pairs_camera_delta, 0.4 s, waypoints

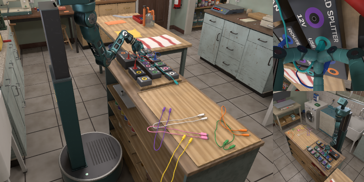R 44 -279 1801, 34 59 73, -89 -6 46, 1, tips 0 -10 137, 5 3 135, -9 5 137. Base. Camera 1717, 1 -84 -54

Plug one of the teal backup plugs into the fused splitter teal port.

position x=-1 y=-3 z=-3 rotation rx=-0.2 ry=-0.1 rz=+0.1 grip=+26 thumb thumb_x=+0 thumb_y=-11 thumb_z=+0 index index_x=+14 index_y=+8 index_z=+2 middle middle_x=-10 middle_y=+5 middle_z=+0 | base forward=+0 left=+0 turn_left=+0.0
